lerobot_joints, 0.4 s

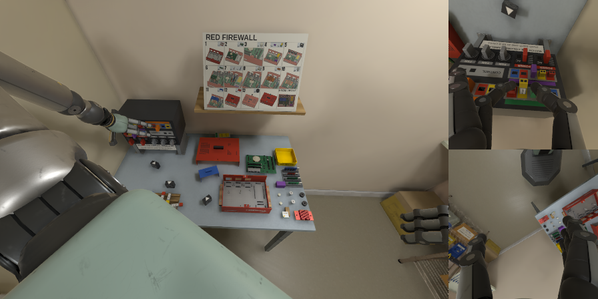R joints 152 53 -126 131 -81 37 70, 384 -270 1329, 0 0 -100, 0 100 0, 126, tips 0 -75 145, 23 74 147, 0 74 147, -23 74 147. L joints 0 123 -65 103 3 0 43, 346 737 1114, 45 26 -85, -52 85 -1, 25, tips 0 22 145, 23 -95 136, 0 -20 147, -23 -94 136. Torso joints 933. Base. Camera 117 45 1655, 53 36 -76, 56 -83 0
{"right_j1.pos": 152.1, "right_j2.pos": 52.9, "right_j3.pos": -125.8, "right_j4.pos": 131.3, "right_j5.pos": -80.9, "right_j6.pos": 36.8, "right_j7.pos": 69.8, "right_grip.pos": 100, "right_thumb_x.pos": 0.0, "right_thumb_y.pos": -75.3, "right_thumb_z.pos": 145.1, "right_index_x.pos": 23.0, "right_index_y.pos": 73.6, "right_index_z.pos": 146.7, "right_middle_x.pos": 0.0, "right_middle_y.pos": 73.6, "right_middle_z.pos": 146.7, "right_ring_x.pos": -23.0, "right_ring_y.pos": 73.6, "right_ring_z.pos": 146.7, "left_j1.pos": -0.3, "left_j2.pos": 122.6, "left_j3.pos": -64.8, "left_j4.pos": 103.0, "left_j5.pos": 3.0, "left_j6.pos": 0.5, "left_j7.pos": 42.5, "left_grip.pos": 20, "left_thumb_x.pos": 0.0, "left_thumb_y.pos": 22.1, "left_thumb_z.pos": 145.1, "left_index_x.pos": 23.0, "left_index_y.pos": -95.0, "left_index_z.pos": 135.6, "left_middle_x.pos": 0.0, "left_middle_y.pos": -20.3, "left_middle_z.pos": 147.3, "left_ring_x.pos": -23.0, "left_ring_y.pos": -94.0, "left_ring_z.pos": 135.8, "t1.pos": 932.6, "forward.pos": 0.0, "left.pos": 0.0, "turn_left.pos": 0.0}

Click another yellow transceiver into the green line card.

{"right_j1.pos": 152.2, "right_j2.pos": 53.0, "right_j3.pos": -125.8, "right_j4.pos": 131.3, "right_j5.pos": -80.9, "right_j6.pos": 36.8, "right_j7.pos": 69.8, "right_grip.pos": 100, "right_thumb_x.pos": 0.0, "right_thumb_y.pos": -75.3, "right_thumb_z.pos": 145.1, "right_index_x.pos": 23.0, "right_index_y.pos": 73.6, "right_index_z.pos": 146.8, "right_middle_x.pos": 0.0, "right_middle_y.pos": 73.6, "right_middle_z.pos": 146.8, "right_ring_x.pos": -23.0, "right_ring_y.pos": 73.6, "right_ring_z.pos": 146.8, "left_j1.pos": 0.6, "left_j2.pos": 123.5, "left_j3.pos": -68.8, "left_j4.pos": 104.9, "left_j5.pos": 7.8, "left_j6.pos": 0.4, "left_j7.pos": 37.9, "left_grip.pos": 20, "left_thumb_x.pos": 0.0, "left_thumb_y.pos": 22.6, "left_thumb_z.pos": 145.1, "left_index_x.pos": 23.0, "left_index_y.pos": -101.2, "left_index_z.pos": 131.0, "left_middle_x.pos": 0.0, "left_middle_y.pos": -20.1, "left_middle_z.pos": 146.3, "left_ring_x.pos": -23.0, "left_ring_y.pos": -102.3, "left_ring_z.pos": 129.2, "t1.pos": 932.6, "forward.pos": 0.0, "left.pos": 0.1, "turn_left.pos": 0.0}
